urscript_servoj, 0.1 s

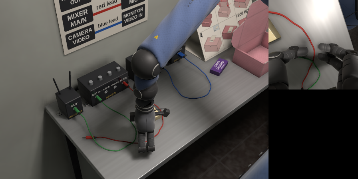R joints 106 8 -122 119 -56 1 40, 553 74 3, 0 0 -100, -92 39 1, 25, tips 0 -24 159, 15 23 160, -15 23 160. Torso joints 703. Base. Camera -38 434 903, 64 -35 -68, -48 -88 0
servoj([1.8570, 0.1330, -2.1273, 2.0807, -0.9855, 0.0113, 0.7023])
rq_move(214)
set_thumb([0.000, -0.024, 0.159])
set_index([0.015, 0.023, 0.160])
set_middle([-0.015, 0.023, 0.160])
set_torso([0.703])
set_base([0.000, 0.000, 0.0000])

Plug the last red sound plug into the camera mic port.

servoj([1.8507, 0.1329, -2.1306, 2.0800, -0.9837, 0.0021, 0.7002])
set_base([0.000, 0.000, -0.0001])
